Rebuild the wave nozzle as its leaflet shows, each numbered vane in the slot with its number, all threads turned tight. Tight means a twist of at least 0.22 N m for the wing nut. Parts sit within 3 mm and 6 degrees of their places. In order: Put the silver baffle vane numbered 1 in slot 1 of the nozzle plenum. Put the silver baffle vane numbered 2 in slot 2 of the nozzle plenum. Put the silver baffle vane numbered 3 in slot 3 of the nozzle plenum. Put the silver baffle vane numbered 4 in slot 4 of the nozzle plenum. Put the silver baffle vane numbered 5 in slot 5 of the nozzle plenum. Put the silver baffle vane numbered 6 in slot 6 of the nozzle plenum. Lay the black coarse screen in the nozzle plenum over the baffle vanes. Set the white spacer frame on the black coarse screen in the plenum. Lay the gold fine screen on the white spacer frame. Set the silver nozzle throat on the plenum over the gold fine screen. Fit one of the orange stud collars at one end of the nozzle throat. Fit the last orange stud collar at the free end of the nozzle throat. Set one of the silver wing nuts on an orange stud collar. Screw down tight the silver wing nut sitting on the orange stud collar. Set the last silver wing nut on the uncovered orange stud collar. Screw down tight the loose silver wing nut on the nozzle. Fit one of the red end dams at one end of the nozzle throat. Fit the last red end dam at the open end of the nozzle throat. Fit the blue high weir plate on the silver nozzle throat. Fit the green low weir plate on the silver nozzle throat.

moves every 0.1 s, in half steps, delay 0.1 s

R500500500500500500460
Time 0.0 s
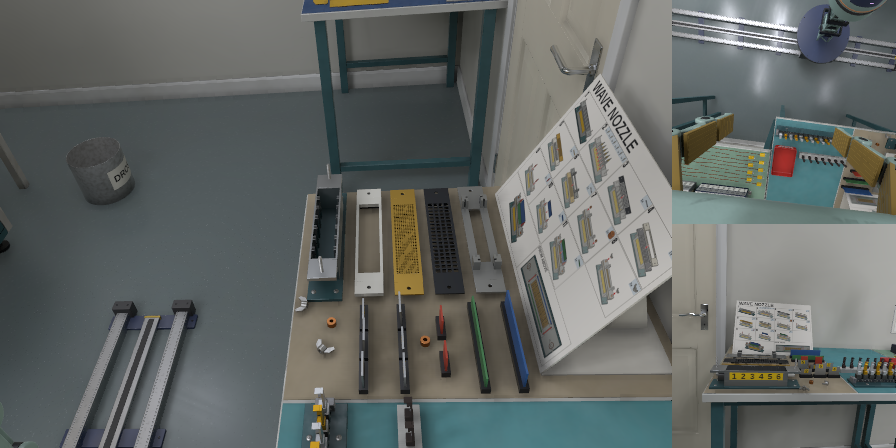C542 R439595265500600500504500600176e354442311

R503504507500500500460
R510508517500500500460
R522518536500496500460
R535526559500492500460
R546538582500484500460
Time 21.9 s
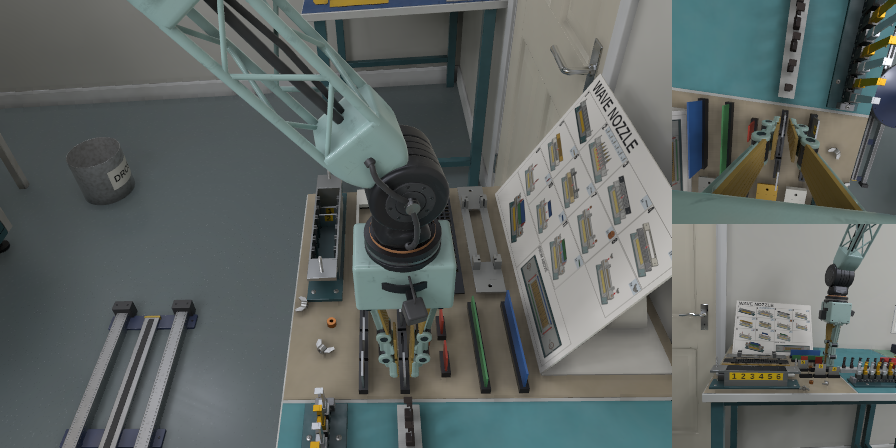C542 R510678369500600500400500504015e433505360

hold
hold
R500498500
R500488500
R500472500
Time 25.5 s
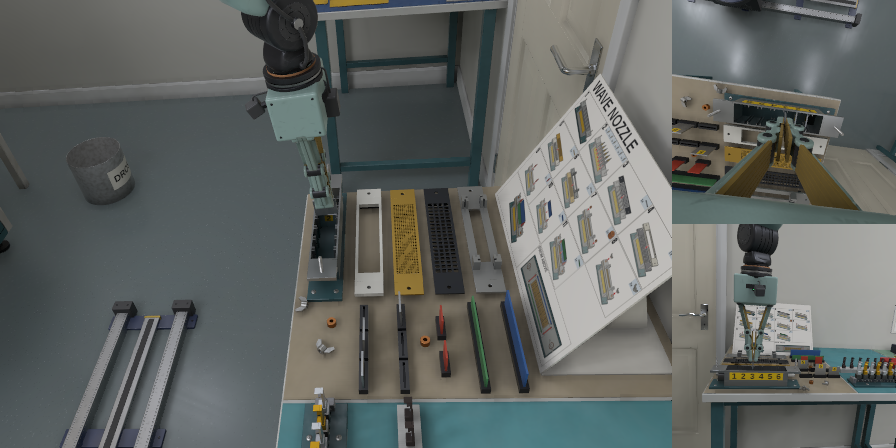C542 R481663449509600500504500600002e406491409

R503514499501500510500
R507518500502500516500
R506528499501500513500
R503534499
R500536500
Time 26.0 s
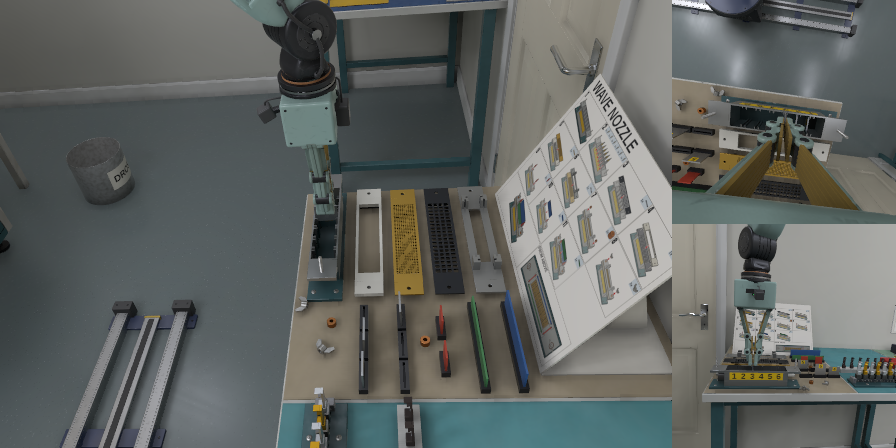C542 R481668449500600500504500600002e412499409

R500538500501500498500
R500532500
R500524500
R500514500
hold
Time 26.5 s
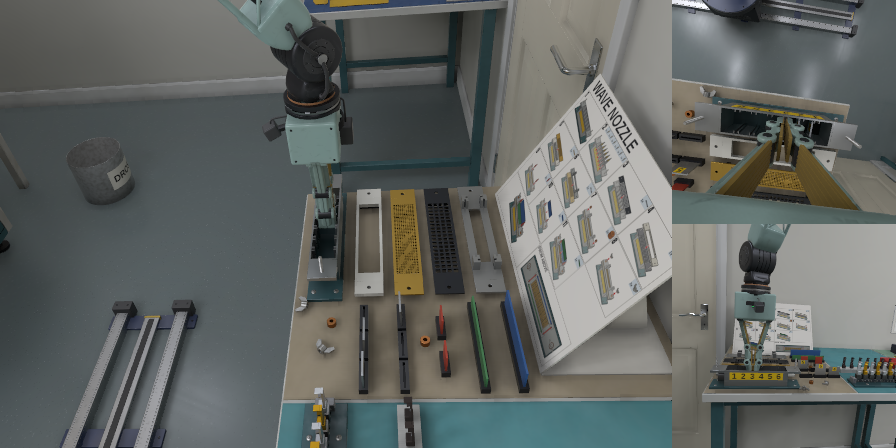C542 R481676449500600500504500600002e414503411

hold
hold
R500500500500500500510
R500500500500500500503
R500498500
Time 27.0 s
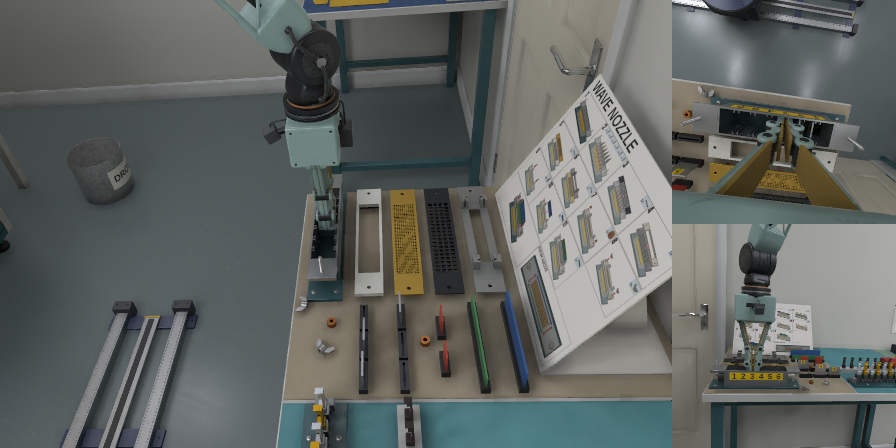C542 R481677449500600500504500600009e414503411

R500488500
R500472500
R501446498
R501428491500494500508
R505426472500480500500
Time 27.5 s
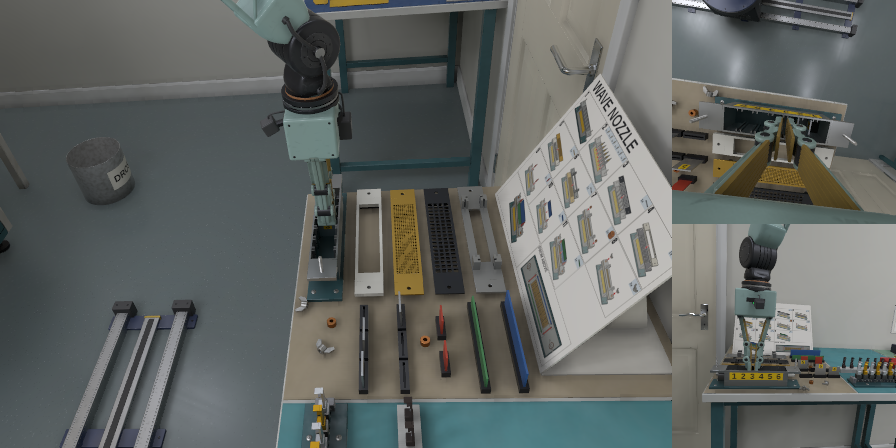C542 R482667449501600501503499600008e411496408

R508442448499464502500
R516470419499450502500
R519488397499440502500
R522496385499436502500
R521500382499436502500
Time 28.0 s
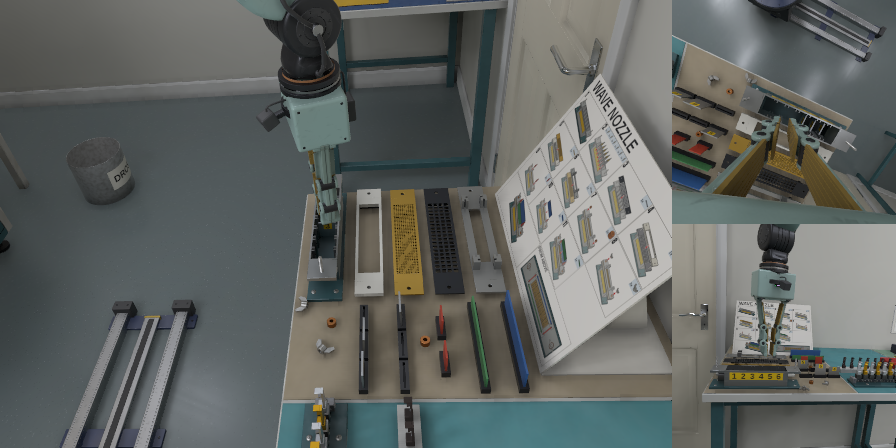C542 R485659428500600501459499591016e411488394

R521500382497436501500
R520500384497436501500
R522500385497434501500
R522502385497434501500
R520500384498436499500
